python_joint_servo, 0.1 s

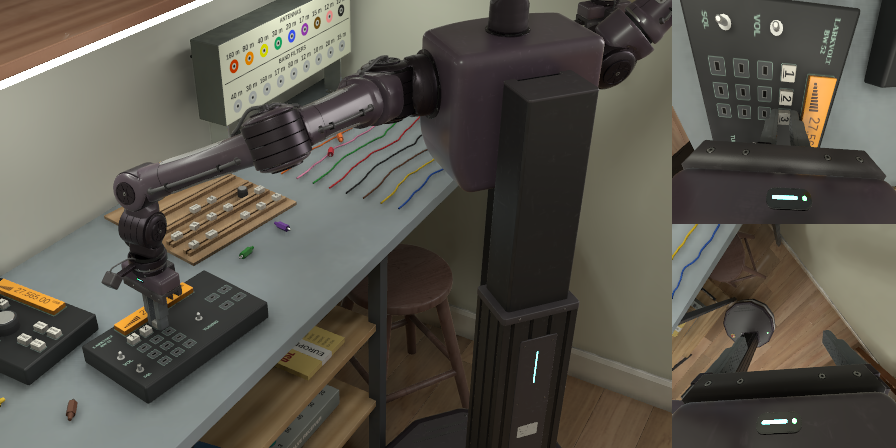R joints 16 135 -6 125 -72 43 123, 326 -393 330, 0 0 -100, 0 -100 0, 110. L joints 79 128 -109 83 -63 9 -12, 45 694 55, 0 1 -100, 84 54 0, 15. Torso joints 805. Base. Camera -1244 735 1038, 81 -25 -53, -31 -95 -3
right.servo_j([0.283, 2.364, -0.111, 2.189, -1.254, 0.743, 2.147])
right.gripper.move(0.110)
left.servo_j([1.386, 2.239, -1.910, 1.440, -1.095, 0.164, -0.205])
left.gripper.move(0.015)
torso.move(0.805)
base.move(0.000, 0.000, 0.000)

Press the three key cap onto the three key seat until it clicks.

right.servo_j([0.284, 2.363, -0.112, 2.189, -1.254, 0.742, 2.147])
left.servo_j([1.386, 2.239, -1.911, 1.440, -1.096, 0.165, -0.205])
left.gripper.move(0.030)
